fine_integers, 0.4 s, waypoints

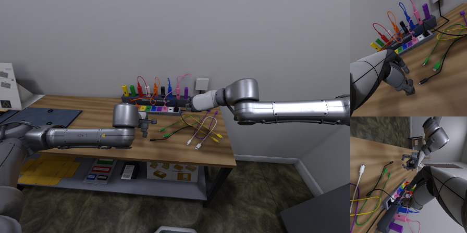R 609 -43 188, 70 25 -67, -34 94 0, 13, tips 15 29 134, 16 71 135, 6 47 81, -11 43 71. L 547 180 75, 1 -5 -100, -99 -15 0, 10, tips 17 -32 122, 18 -70 124, 7 -47 80, -11 -43 72. Base. Head 4 42. Camera 139 6 558, 74 5 -68, 7 -100 0
60920,-4293,18758,-3941,22741,1734,1349,1507,2928,13404,1642,7127,13538,646,4668,8074,-1063,4341,7147,54696,17957,7545,23580,-20271,635,1014,1659,-3186,12226,1806,-6966,12379,689,-4673,8010,-1060,-4305,7161,0,0,0,742,7369

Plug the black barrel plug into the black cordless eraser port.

60860,-4152,18689,-3947,22738,1737,1374,1490,2927,13404,1575,7194,13553,634,4654,8067,-1065,4335,7100,54524,16880,244,24078,-20227,-41,973,1654,-3177,12224,1767,-6947,12364,685,-4688,8020,-1063,-4305,7170,14,-2,1,730,7369
